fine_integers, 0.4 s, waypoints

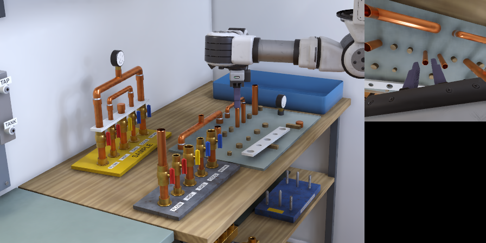R 704 -229 97, 0 0 -100, 43 -90 0, 27. Base. Camera -157 1541 756, 49 -80 -34, -86 -51 -4
70373,-22862,9711,30645,6878,-6,2731,0,0,0

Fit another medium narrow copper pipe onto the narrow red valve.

70364,-22875,5630,30639,6873,-7,2731,-1,-1,0
